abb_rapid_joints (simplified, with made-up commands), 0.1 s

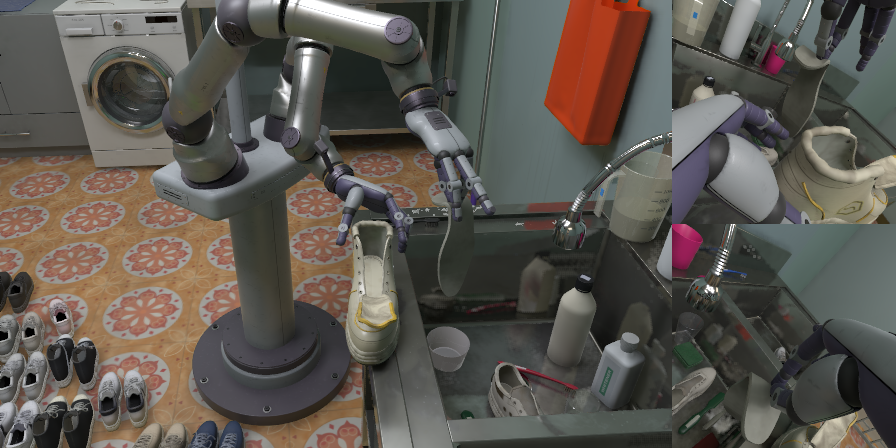R joints -10 39 65 119 -53 -121, 673 -229 480, 12 -13 -98, 87 -47 16, 48, tips 23 56 132, 24 68 139, 5 172 109, -19 126 131. L joints -51 66 90 53 -49 33, 546 -260 364, 50 -76 -41, -84 -54 0, 98, tips 17 7 137, 28 -108 139, 6 -108 138, -17 -108 134. Camera 1003 -1015 985, -48 68 -55, 82 57 -1
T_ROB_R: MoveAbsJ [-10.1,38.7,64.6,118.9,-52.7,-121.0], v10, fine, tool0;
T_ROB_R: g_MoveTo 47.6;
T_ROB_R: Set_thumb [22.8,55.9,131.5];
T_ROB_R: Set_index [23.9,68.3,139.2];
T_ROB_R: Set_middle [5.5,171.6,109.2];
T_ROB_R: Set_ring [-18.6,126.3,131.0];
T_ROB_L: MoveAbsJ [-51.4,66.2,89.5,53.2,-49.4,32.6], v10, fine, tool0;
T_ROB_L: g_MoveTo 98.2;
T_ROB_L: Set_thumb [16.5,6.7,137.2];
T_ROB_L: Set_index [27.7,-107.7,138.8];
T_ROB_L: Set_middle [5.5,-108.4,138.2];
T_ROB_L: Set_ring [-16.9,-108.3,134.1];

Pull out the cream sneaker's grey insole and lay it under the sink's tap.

T_ROB_R: MoveAbsJ [-8.0,41.8,64.5,119.4,-47.1,-123.1], v300, fine, tool0;
T_ROB_R: g_MoveTo 33.1;
T_ROB_R: Set_thumb [24.2,63.5,127.6];
T_ROB_R: Set_index [22.9,56.4,135.3];
T_ROB_R: Set_middle [5.5,171.3,109.4];
T_ROB_R: Set_ring [-18.3,125.6,131.1];
T_ROB_L: MoveAbsJ [-51.9,61.3,98.5,52.1,-52.6,36.4], v400, fine, tool0;
T_ROB_L: g_MoveTo 99.9;
T_ROB_L: Set_thumb [16.7,6.9,137.2];
T_ROB_L: Set_index [28.0,-109.3,138.2];
T_ROB_L: Set_middle [5.5,-110.0,138.1];
T_ROB_L: Set_ring [-17.5,-109.7,134.0];
